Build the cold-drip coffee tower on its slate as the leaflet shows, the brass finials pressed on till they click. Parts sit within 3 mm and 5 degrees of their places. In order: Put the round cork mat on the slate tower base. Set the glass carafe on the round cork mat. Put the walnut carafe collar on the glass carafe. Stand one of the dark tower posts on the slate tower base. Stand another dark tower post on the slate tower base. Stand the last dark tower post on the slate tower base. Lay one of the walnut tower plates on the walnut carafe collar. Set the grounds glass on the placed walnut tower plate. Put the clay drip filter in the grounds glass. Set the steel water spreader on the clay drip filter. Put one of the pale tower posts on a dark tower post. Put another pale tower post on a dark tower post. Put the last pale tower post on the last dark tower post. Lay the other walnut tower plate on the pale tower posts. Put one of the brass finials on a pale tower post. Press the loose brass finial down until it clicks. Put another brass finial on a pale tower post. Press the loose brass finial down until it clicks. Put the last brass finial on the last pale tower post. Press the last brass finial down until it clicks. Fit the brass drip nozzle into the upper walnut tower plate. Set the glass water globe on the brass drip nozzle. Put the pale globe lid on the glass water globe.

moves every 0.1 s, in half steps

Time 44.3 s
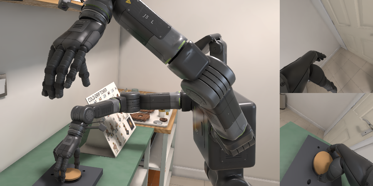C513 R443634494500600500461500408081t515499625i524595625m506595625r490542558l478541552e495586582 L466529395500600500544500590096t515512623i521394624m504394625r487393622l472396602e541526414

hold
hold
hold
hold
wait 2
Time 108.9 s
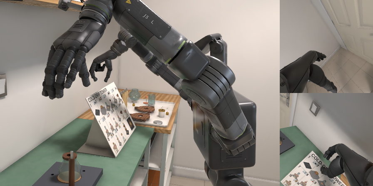C513 R459559577496600500400496499031t515524625i524570625m507569625r491540565l478539559e526546634 L466529396500600500544500590096t515512623i521394624m504394625r487393622l472396602e541526414

R513508615
R513510615500504500500
R514510617500504500500
R514508617500504500500
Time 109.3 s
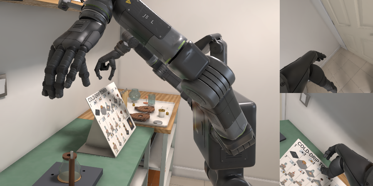C513 R462561601496600500400496501031t515524625i524570625m507569625r491540565l478539559e536555645 L465529396500600500544500590096t515512623i521394624m504394625r487393622l472396602e541526414

R513508615500504500500
R513508615502504501500
R513508615502504501500
R513508615500504500500
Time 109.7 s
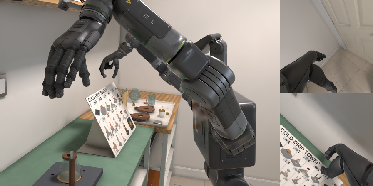C513 R464563625496600500400496504031t515524625i524570625m507569625r491540565l478539559e546562651 L465529396500600500544500590096t515512623i521394624m504394625r487393622l472396602e541526414

R513508615500504500500e538518517
R513508615502504501500e535512514
R515508615502504501500
R515508615500504500500
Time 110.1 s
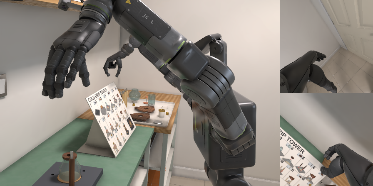C513 R467566649496600500400496507031t515524625i524570625m507569625r491540565l478539559e554565654 L465529396500600500544500590096t515512623i521394624m504394625r487393622l472396602e541526414

R513508615500504500500
R513508615502506501500
R513510615
R516512614502504501500
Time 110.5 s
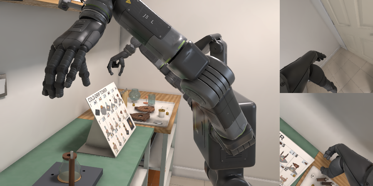C513 R469568673496600500401496509031t515524625i524570625m507569625r491540565l478539559e555566655 L465529396500600500544500590096t515512623i521394624m504394625r487393622l472396602e541526414

R514518613503504499500
R514526608503504499500
R512536606502504501500e481484493
R510554590502504501500
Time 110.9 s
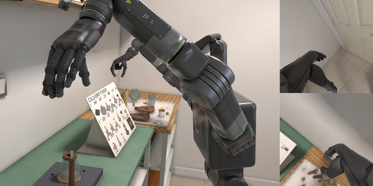C513 R472575695496600500401496512031t515524625i524570625m507569625r491540565l478539559e552564654 L465529396500600500544500590096t515512623i521394624m504394625r487393622l472396602e541526414

R509570570502504501500
R506584541
R504586517
R502572501
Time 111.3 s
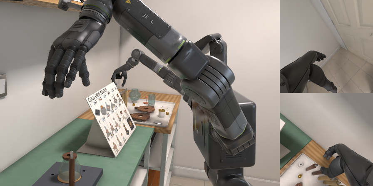C513 R472593703497600501401497513031t515524625i524570625m507569625r491540565l478539559e553569655 L465529396500600500544500590096t515512623i521394624m504394625r487393622l472396602e541526414

R503550497
R501528496
R501514496
R501504496
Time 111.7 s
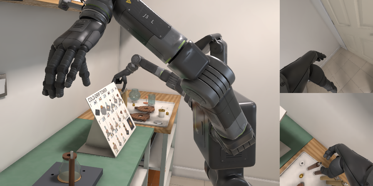C513 R472599703497600501401497513031t515524625i524570625m507569625r491540565l478539559e557572656 L466529396500600500544500590096t515512623i521394624m504394625r487393622l472396602e541526414

hold
hold
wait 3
R502496494
hold
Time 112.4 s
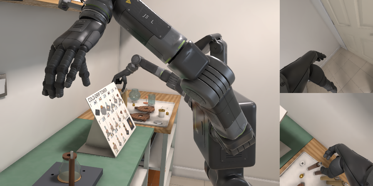C513 R472599702496600501401496513031t515524625i524570625m507569625r491540565l478539559e557572656 L465529396500600500544500590096t515512623i521394624m504394625r487393622l472396602e541526414

R501496496
hold
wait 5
R501506496
R501516496
